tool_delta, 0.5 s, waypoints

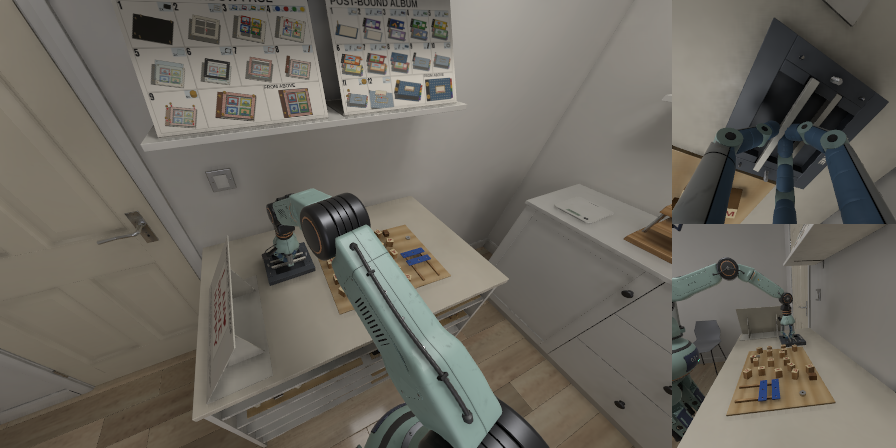R -186 685 571, -5 100 4, -39 -6 92, 5, tips 0 -14 146, 7 6 144, -6 5 144. Base. Camera 722, 0 65 76, 100 0 0

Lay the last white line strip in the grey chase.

R501500506510499500495t500510495i495495496m506494496 B500500500
